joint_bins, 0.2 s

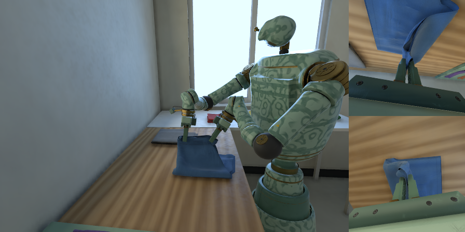R joints 60 21 -56 97 96 -129 -56, 506 -99 928, 15 5 -99, -33 -94 -10, 8. L joints 53 6 -78 118 69 -139 119, 383 -50 929, 54 -10 -84, 33 94 10, 7. Torso joints 339. Base. Camera 710 802 1298, -16 -95 -26, -98 18 -5

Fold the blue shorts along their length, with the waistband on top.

128 128 128 128 128 128 128 18 128 128 128 128 128 128 128 18 128 124 117 128
